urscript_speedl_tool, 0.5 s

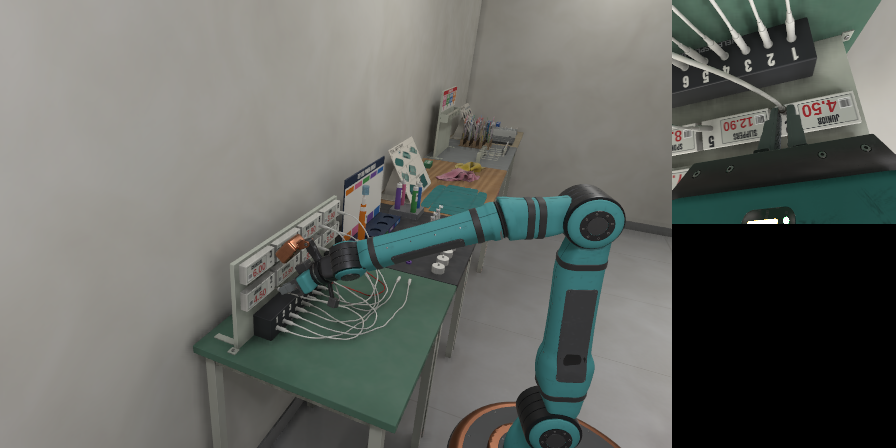R -108 650 1051, -72 60 35, -43 0 -90, 9. Base. Camera 795, 2 39 92, 100 -5 0

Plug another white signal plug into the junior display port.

speedl(in_tool([-0.010, 0.000, 0.015, 0.01, -0.01, 0.02]), a=5)
rq_move(254)
set_base([0.000, 0.000, 0.000])
